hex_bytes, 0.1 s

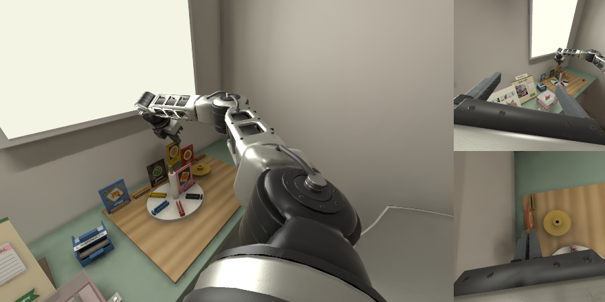R -207 303 655, 19 83 52, 89 8 -44, 3. L -329 34 -229, -30 11 95, 94 22 27, 110. Base. Head -70 28. Camera 472, 0 47 88, 100 0 0

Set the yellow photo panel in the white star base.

84B80A77687C7F872AFFF800800800800800800000800800800800800
